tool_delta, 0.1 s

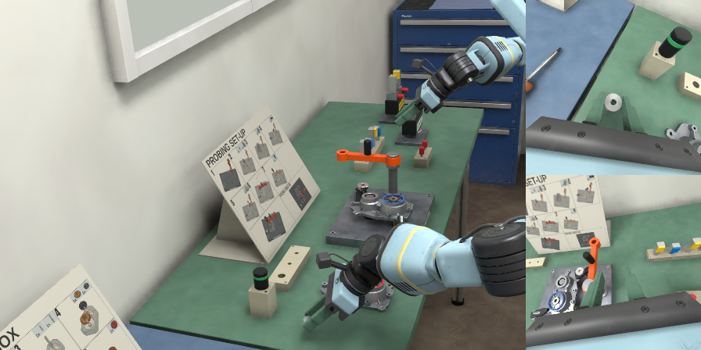R 327 676 1816, -72 67 18, 24 0 97, 33. L 30 856 1174, -69 72 11, 16 0 99, 29. Base. Camera 902, -3 41 91, 100 8 0

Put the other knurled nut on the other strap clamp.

R500500500 L505538469492500509488
